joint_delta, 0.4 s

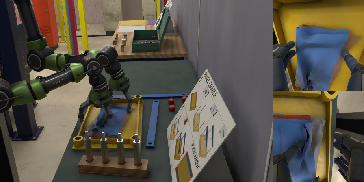R joints -27 0 104 -7 -87 -157, 402 -49 57, -37 -3 -93, -93 -6 37, 70, tips 0 -44 145, 12 43 147, -12 43 147. L joints -18 2 100 -7 -76 -165, 474 96 47, -23 2 -97, 97 -5 -23, 111, tips 0 65 145, 12 -63 147, -12 -64 147. Torso joints 717. Base. Camera 671 -1145 668, -7 91 -40, 100 6 -4

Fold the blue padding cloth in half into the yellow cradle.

R513512484511504490501t500500500i500500500m500500500 L500500500500500500501i500500500m500500500
